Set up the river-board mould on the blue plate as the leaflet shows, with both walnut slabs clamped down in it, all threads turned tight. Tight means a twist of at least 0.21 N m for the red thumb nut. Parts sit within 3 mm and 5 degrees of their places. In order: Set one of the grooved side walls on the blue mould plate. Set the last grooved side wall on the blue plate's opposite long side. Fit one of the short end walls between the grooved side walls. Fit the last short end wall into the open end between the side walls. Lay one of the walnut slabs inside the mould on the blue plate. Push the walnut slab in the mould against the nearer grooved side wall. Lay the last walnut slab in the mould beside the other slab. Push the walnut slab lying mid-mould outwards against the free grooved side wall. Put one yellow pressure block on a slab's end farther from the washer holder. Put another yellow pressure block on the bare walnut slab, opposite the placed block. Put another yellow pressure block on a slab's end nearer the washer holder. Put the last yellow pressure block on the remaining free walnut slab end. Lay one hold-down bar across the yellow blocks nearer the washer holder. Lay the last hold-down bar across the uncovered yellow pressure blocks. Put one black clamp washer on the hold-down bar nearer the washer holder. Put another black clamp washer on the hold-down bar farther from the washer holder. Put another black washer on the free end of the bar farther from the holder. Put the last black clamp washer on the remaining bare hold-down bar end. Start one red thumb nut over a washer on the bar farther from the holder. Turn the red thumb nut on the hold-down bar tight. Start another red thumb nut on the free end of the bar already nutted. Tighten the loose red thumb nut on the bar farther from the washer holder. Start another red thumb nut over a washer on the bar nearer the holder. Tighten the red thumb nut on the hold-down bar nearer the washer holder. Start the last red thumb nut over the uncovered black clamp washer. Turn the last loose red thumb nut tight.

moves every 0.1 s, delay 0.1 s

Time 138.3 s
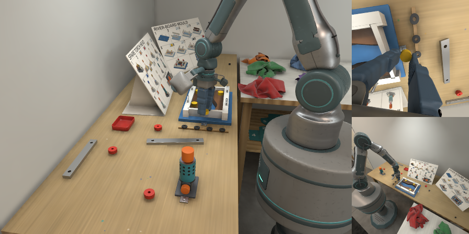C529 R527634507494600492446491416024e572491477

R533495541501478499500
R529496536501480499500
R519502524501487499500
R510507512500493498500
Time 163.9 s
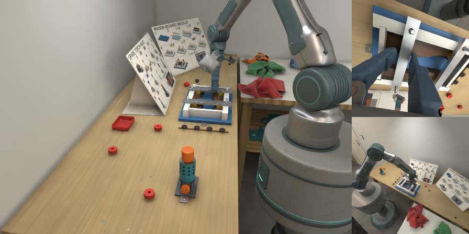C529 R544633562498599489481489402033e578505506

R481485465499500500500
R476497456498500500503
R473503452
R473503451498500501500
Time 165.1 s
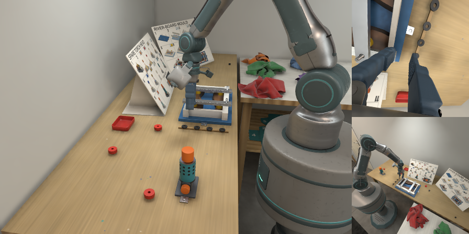C529 R512631506497599485482485403036e564496479

R489518480498500501500
R496519491
R500513498
hold
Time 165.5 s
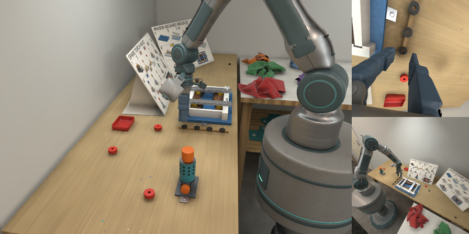C529 R506639496497599483482483403036e557499478

hold
R500499499
hold
hold
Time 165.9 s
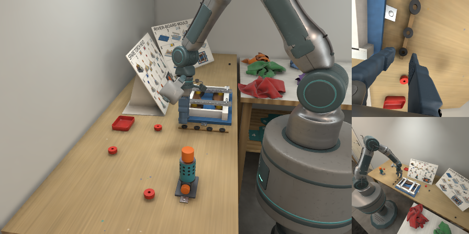C529 R506640496497598483482482403036e556500479

hold
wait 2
R501505499
R501512499
R501516500
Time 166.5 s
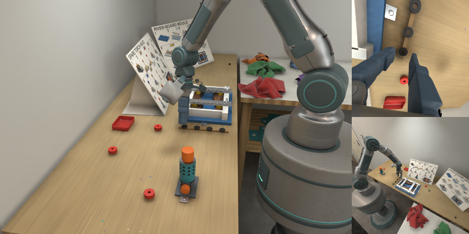C529 R506641496497598483482482403036e555501479

R500514500
R501510501
R501505501
R501501501
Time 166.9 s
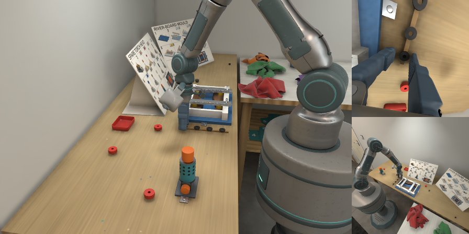C529 R506648497497598483482482403036e552504482

R501500500500500500503
R501500500500500500465
hold
hold
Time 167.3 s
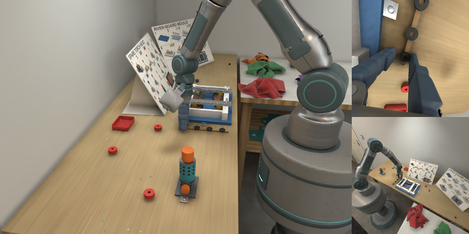C529 R506648497497598483482483403036e552504482

hold
hold
hold
hold
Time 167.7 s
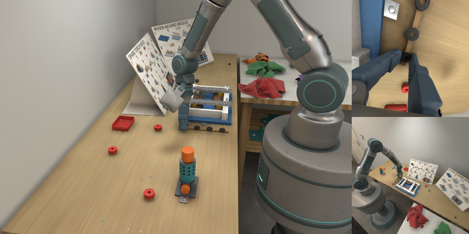C529 R506648498497598483482482403022e552505482

hold
R501486500
R501473504
R503467516
R504468529
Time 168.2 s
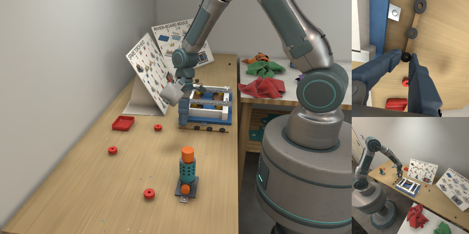C529 R506641499497598483482483403022e555502481

R505471540
R506475546
R506478548
R506480546
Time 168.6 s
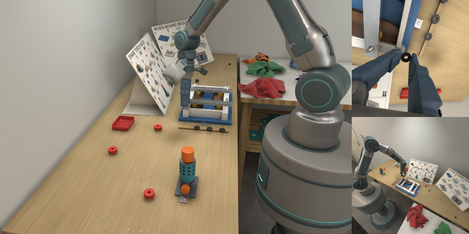C529 R508629518496598482482482403022e562499485

R505485538
R505492529
R503503516
R501511506
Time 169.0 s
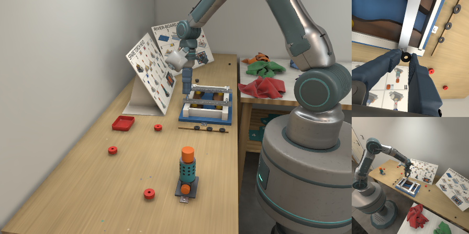C529 R510624533497598482482482403022e564501491

R501509501
R501503499
R501499499
hold
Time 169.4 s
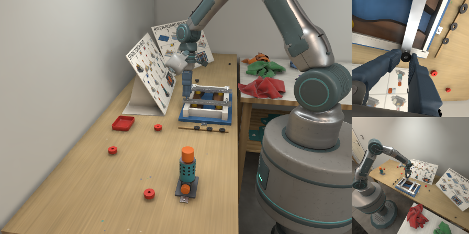C529 R510628534497598483482482403022e563503493

hold
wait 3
R501501498
R502504497
R502506497
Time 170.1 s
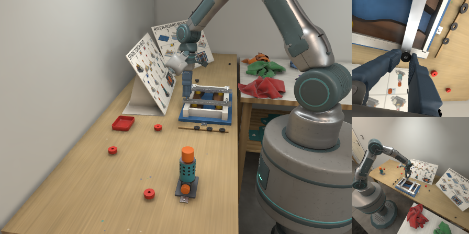C529 R510629534497598483482482403022e563503494

R501506498
hold
R501500499
R501499499
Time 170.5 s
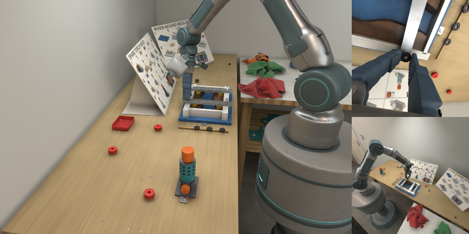C529 R511631534497598483482482403022e562504494

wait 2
R501502499
R501505499
R501505499
R501504499
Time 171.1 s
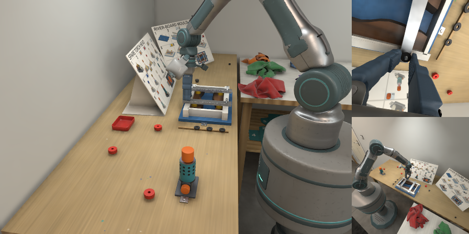C529 R511633534497598483482482403022e562505495

hold
hold
R500499499500500500510
R500499499500500500506
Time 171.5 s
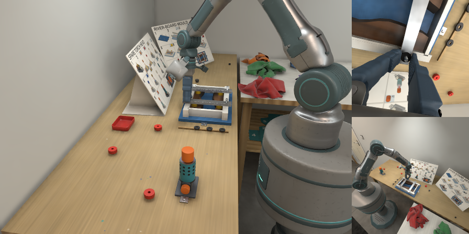C529 R511634534497598483482482403022e561505495

hold
R501499499
hold
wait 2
R501488498
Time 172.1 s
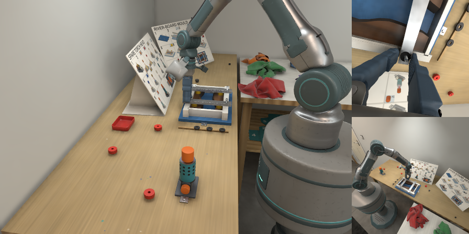C529 R511634534497598483482482403028e561506495

R501477495
R502471489
R504474480500500500503
R507489468
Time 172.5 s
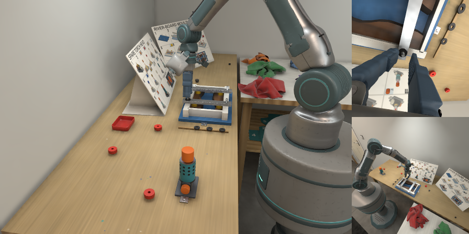C529 R511626531497598483482483403028e564501491

R509507456500500500506
R510519451
R511522450500500500503
R511522451
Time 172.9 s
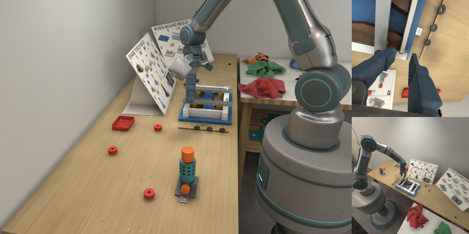C529 R514628514497599483482483403034e566496483

R510521454
R508518467
R505514482
R502507492
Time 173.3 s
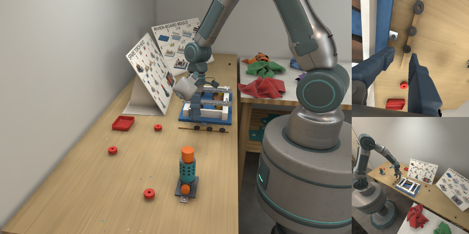C529 R518638496497599484482484403037e564495477

R501502497
hold
hold
hold
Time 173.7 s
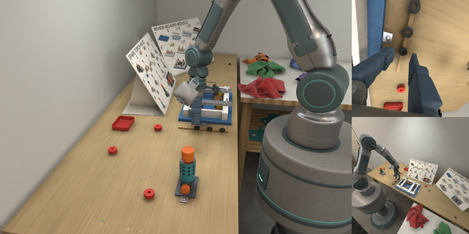C529 R518640494497599483482483403037e562496478

hold
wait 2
R501506499
R500513499
R500516499
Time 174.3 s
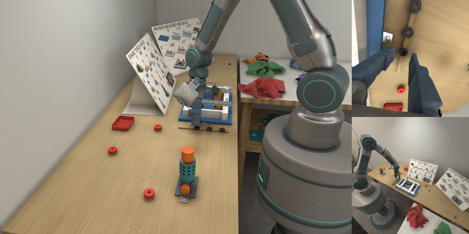C529 R518642494497599483482483403037e562497478

R500515500
R502510501
R502505502
hold
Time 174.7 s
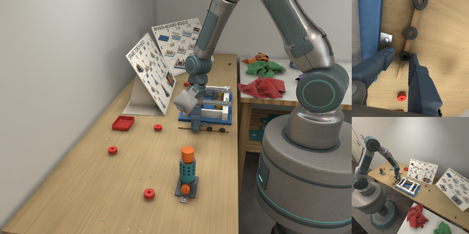C529 R518648495497599483482483403037e557500481

R501500499500500500463
hold
hold
hold
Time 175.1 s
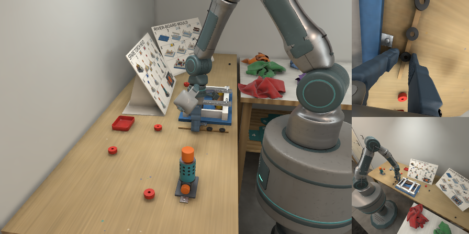C529 R518648495497599483482483403023e557501482

hold
hold
R501487500
R501474501
R501470507
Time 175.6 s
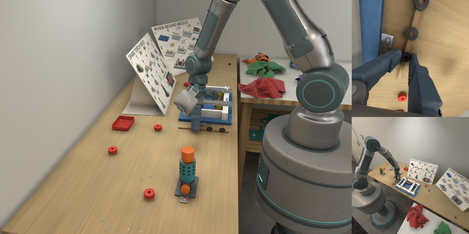C529 R518646495497598483482483403022e558500481

R500472516
R499475528
R499477538
R500479544
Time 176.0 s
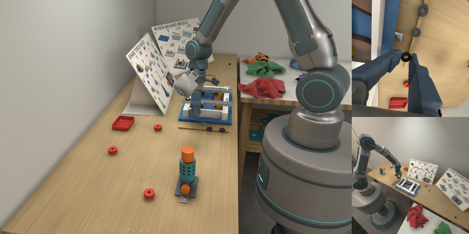C529 R518634502496598483482483403022e566495479

R500480547
R500482548
R499484549
R499487550
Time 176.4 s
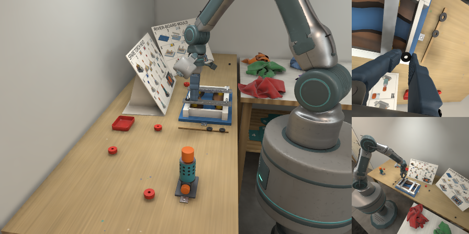C529 R518626523496598482482482403022e568497486

R500490550
R500493550
R499495550
R499498549
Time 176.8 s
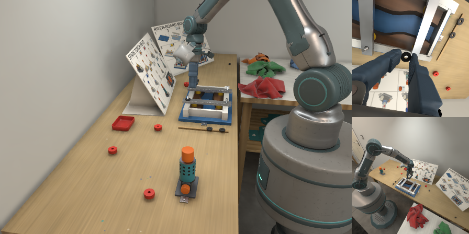C529 R517621546497598482482482403022e568503497

R500501545
R500505534
R500508521
R501512509501500500500
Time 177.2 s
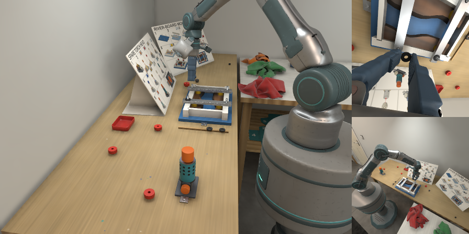C529 R517622565497598482482482403022e566512508

R501514502
R500509500
R500503499
hold
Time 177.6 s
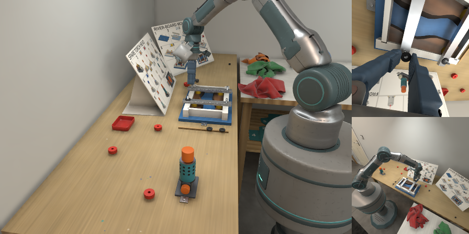C529 R517628568497598483482483403022e565516511

hold
R501499499
hold
hold
hold
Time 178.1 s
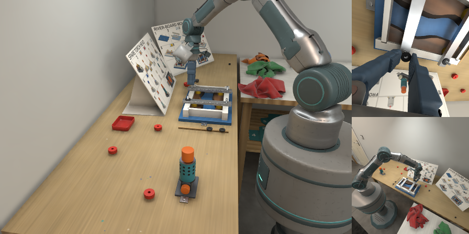C529 R517628568497598483482483403022e565516512

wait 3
R501500499
R501502499
R501504499
R501505499
R501503499
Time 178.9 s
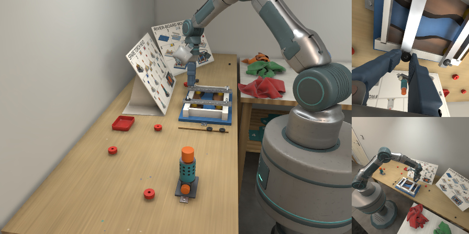C529 R517630568497598483482483403022e564517512

hold
R501499499
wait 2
R500501499
R500504499
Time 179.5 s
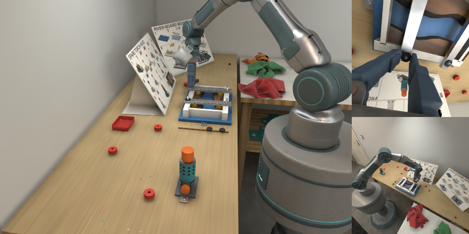C529 R517631568497598483482483403022e564517512

R501506499
R501505499
hold
hold
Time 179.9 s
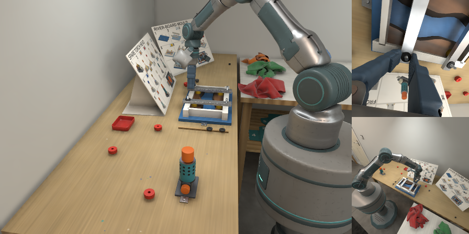C529 R516634568497598483482483403022e564519513

hold
R501498498500500500510
R501499499500500500506
R501499499
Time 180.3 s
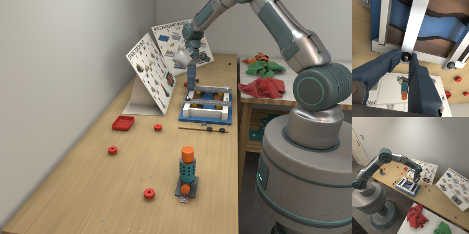C529 R516634568497598483482483403027e564519513

hold
hold
hold
R501489498
R500479496
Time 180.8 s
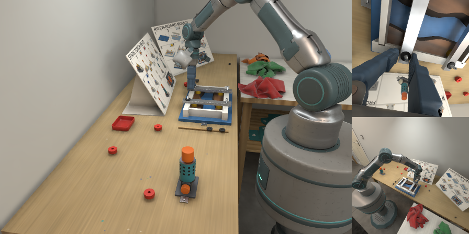C529 R517634568497598483482482403028e564519513

R501473492
R503474487
R506485475
R508497462500500500503
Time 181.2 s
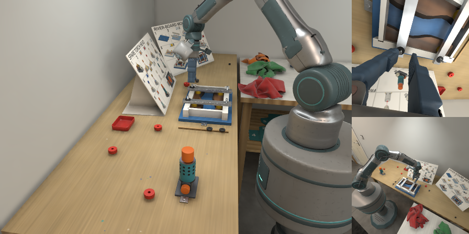C529 R517623564497599483482483403028e566513509

R509505453
R510506449
R511507448
R511507448499499500503
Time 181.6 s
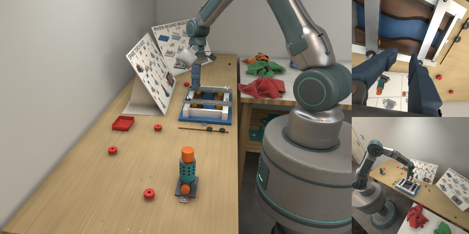C529 R521626544497599484482483403031e568503498

R510507447
R510507447
R511507448
R511507448499500500503
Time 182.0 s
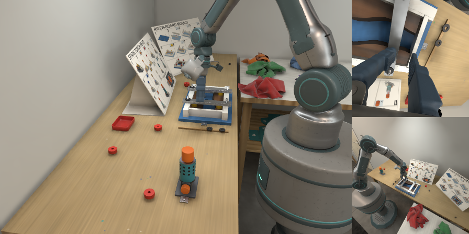C529 R525630521497599483483483403034e570496487

R511507448
R510507449
R509507457
R507508467
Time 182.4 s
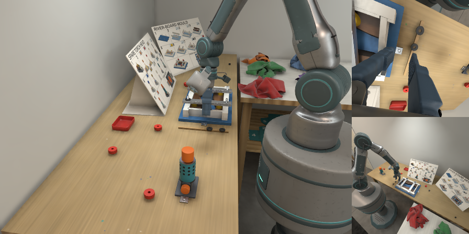C529 R529634499497599483483483403037e572492478

R504511481
R502514492
R501510498
hold
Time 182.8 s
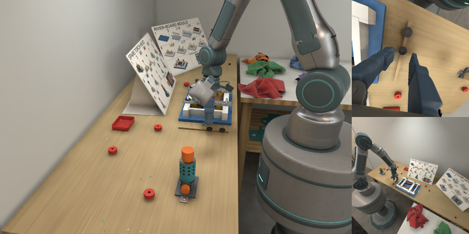C529 R531640492497598483483482403037e569492476

hold
hold
hold
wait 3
R501507500
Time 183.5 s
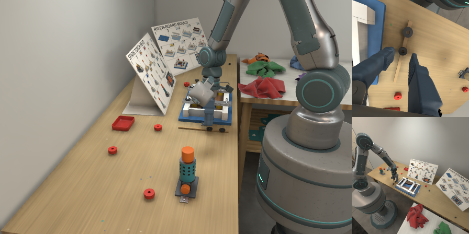C529 R531640492497598482483482403037e568493477

R500514500
R500517500
R501515500
R502511501
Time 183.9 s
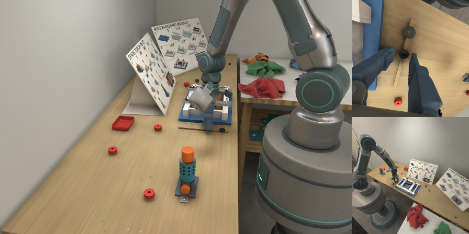C529 R530646492497598482483482403037e564496480

R501506501
R501505500500500500464
hold
hold
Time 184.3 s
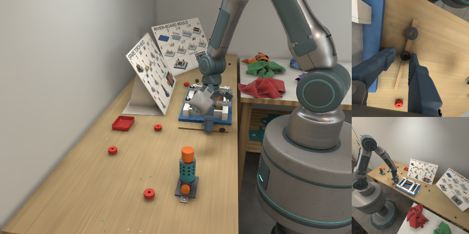C529 R531647493497599485483485403035e563497481

hold
hold
hold
hold
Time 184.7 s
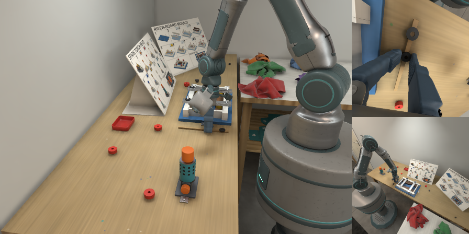C529 R531648493497599483483483403022e562498482

hold
R501487500
R502473502
R505462510
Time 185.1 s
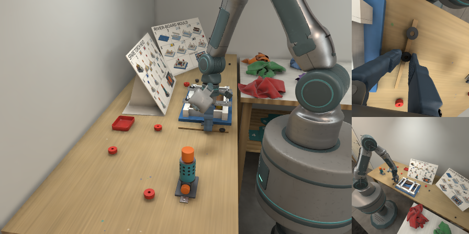C529 R531645494497598483483483403022e564497481

R509459520
R514467533
R518479543
R520488548
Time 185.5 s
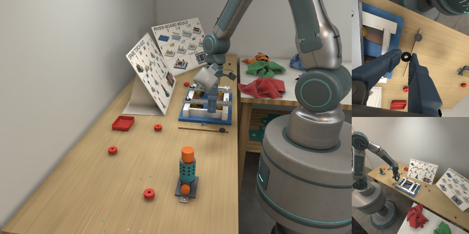C529 R535630504496598483483482403022e576490477

R520492550
R520493550
R521493549
R521493549
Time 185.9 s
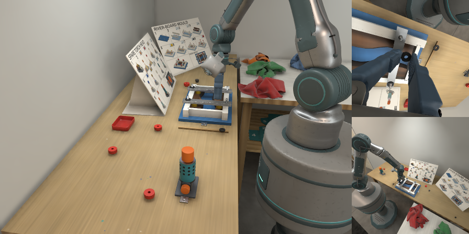C529 R543626526496598482483482403022e581491485

R521494549
R521493550
R520493548
R518497542
